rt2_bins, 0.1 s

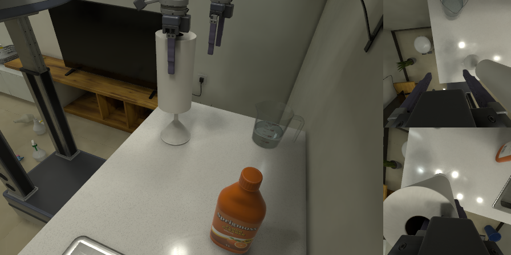R 737 -46 1208, 0 0 -100, 24 -97 0, 33. L 794 170 1207, 0 0 -100, 0 -100 0, 80. Camera 990 -594 1479, -25 74 -63, 93 36 6

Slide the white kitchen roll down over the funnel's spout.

0 129 129 128 128 128 128 156 128 128 128 128 128 128 0
